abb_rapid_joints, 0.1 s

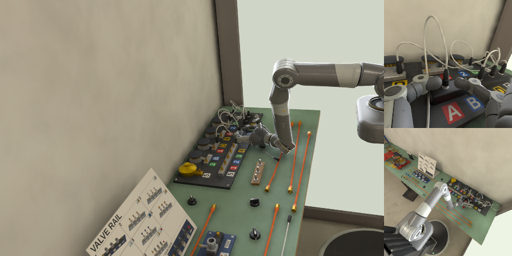R joints -6 78 -13 106 61 -101 131, 708 -189 56, 88 -48 -5, -47 -88 7, 22, tips 0 -24 158, 30 125 157, 0 22 160, -30 124 157. Torso joints 878. Base. Camera 273 1548 1019, 33 -82 -46, -94 -32 -12
MoveAbsJ [-6.0,78.4,-13.4,105.7,61.4,-100.8,130.6], vmax, fine, tool0;
g_MoveTo 22.2;
Set_thumb [0.0,-24.0,157.9];
Set_index [30.3,124.6,157.0];
Set_middle [0.0,21.5,160.3];
Set_ring [-30.3,124.0,157.4];
Set_torso [878.2];
Set_base [0.0,0.0,0.0];

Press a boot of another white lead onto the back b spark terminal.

MoveAbsJ [-5.6,72.5,-13.5,109.5,52.9,-88.7,124.8], vmax, fine, tool0;
g_MoveTo 22.3;
Set_thumb [0.0,-23.8,157.9];
Set_index [30.3,124.4,157.6];
Set_middle [0.0,22.1,160.8];
